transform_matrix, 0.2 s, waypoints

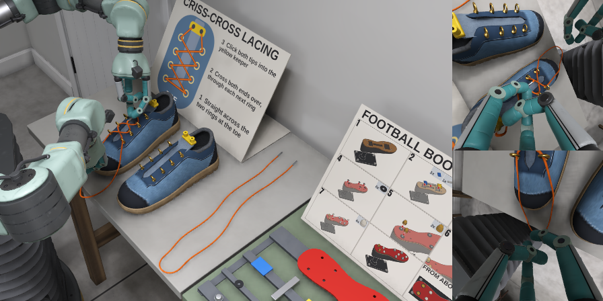R 385 -83 91, -9 40 -91, 19 -89 -41, 18, tips 0 24 115, 11 7 146, -12 6 147. L 521 22 130, -18 -42 -89, -83 -42 36, 11, tips 0 -28 100, 5 -4 145, -5 -4 145. Base. Camera 423 -1027 1000, 22 68 -70, 95 -31 0
right matrix: 0.978 0.190 -0.087 0.385 0.209 -0.891 0.404 -0.083 0.000 -0.413 -0.911 0.091; gripper: 0.018; thumb: 0.000 0.024 0.115; index: 0.011 0.007 0.146; middle: -0.012 0.006 0.147
left matrix: 0.529 -0.831 -0.176 0.521 -0.804 -0.424 -0.417 0.022 0.272 0.361 -0.892 0.130; gripper: 0.011; thumb: 0.000 -0.028 0.100; index: 0.005 -0.004 0.145; middle: -0.005 -0.004 0.145
base: 0.000 0.000 0.000

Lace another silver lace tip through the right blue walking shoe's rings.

right matrix: 0.954 -0.266 0.139 0.432 -0.300 -0.862 0.408 -0.047 0.012 -0.431 -0.902 0.131; middle: -0.012 0.007 0.147
left matrix: 0.530 -0.830 -0.173 0.521 -0.804 -0.427 -0.415 0.023 0.270 0.359 -0.893 0.129; gripper: 0.021; index: -0.014 -0.001 0.132; middle: 0.014 -0.002 0.132
